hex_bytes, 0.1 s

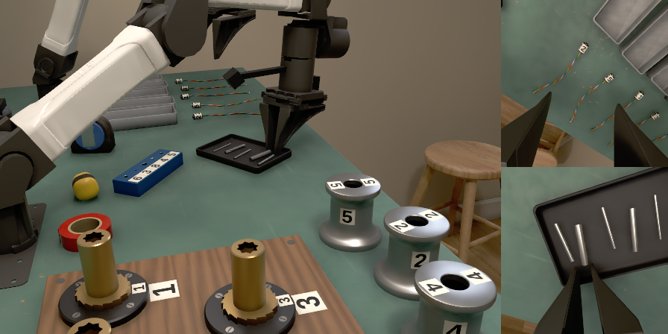R 29 310 796, -10 99 -10, -71 0 70, 16. L -101 195 1038, 2 100 0, -70 1 72, 75. Camera 329, -1 40 92, 100 3 0

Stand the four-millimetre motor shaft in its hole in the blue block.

800800800800800800C96800800800800800800000
